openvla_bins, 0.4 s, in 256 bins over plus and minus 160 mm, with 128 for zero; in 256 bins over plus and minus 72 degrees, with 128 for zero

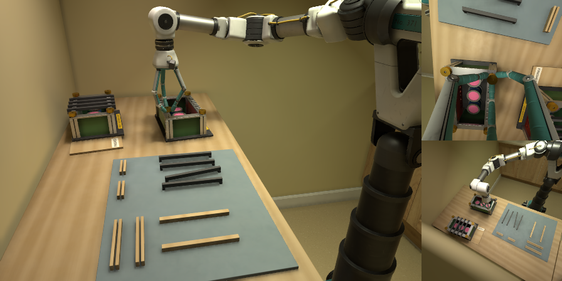R -150 -113 1117, 0 90 44, -99 -6 12, 20, tips 0 -14 199, 14 8 199, -16 10 199. Base. Camera 521, 1 -90 -44

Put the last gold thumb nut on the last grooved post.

128 128 128 128 128 128 8 128 127 128 130 129 129 126 129 128 128 128 128
